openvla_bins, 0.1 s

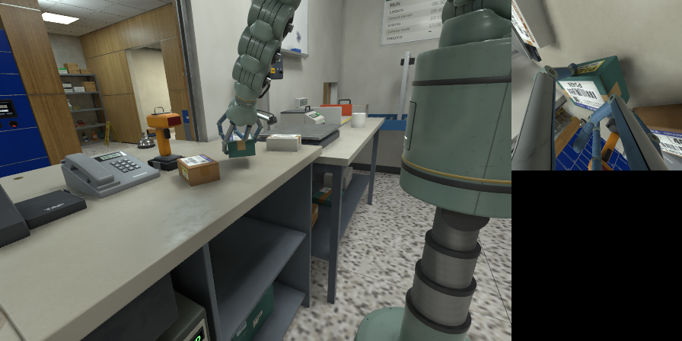R -69 -95 827, -21 49 84, -93 18 -33, 88, tips 0 -70 197, -38 12 116, 27 37 194, -20 28 194, -95 -31 192. Camera 1167, -6 -95 -32

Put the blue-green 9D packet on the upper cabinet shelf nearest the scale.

145 128 119 130 129 127 102 128 128 128 128 128 128 128 128 128 128 128 128 128 128 128
